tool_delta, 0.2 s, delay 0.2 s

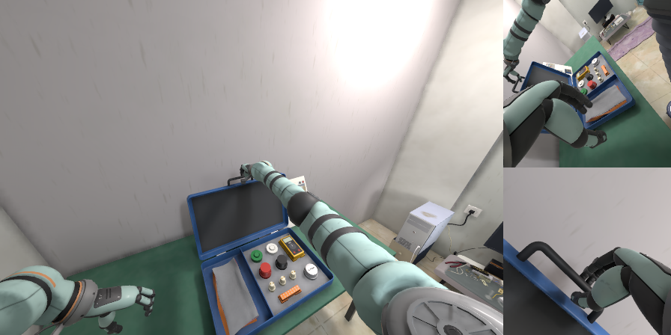R -40 426 763, -20 88 42, -38 -47 80, 19, tips 13 23 104, 18 54 105, 4 55 105. L -260 463 187, 0 100 0, -78 0 -62, 40, tips 12 -13 104, 18 -66 105, 3 -66 105. Base. Head -29 26. Camera 1611, 0 44 90, 100 0 0

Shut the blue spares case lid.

R500500500500500500488t500504500i500494500m500492500 L500500500500500500501t500500500i500500500m500500500 B500500500
